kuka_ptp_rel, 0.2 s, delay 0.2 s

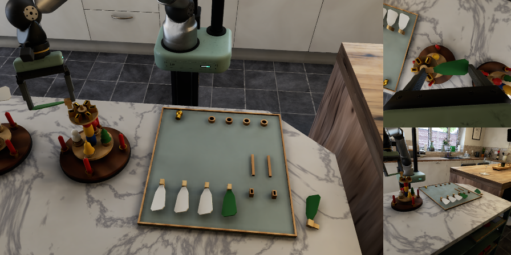R joints 27 39 -1 61 18 68 -57, 667 -266 1105, 32 14 -94, 40 -92 0, 96. Torso joints 521. Base. Camera 1302 162 1699, -69 -6 -72, -9 100 0

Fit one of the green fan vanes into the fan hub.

PTP_REL {A1 0.03, A2 0.08, A3 0.10, A4 0.88, A5 0.06, A6 -0.94, A7 -0.26}
GRIP(85.8)
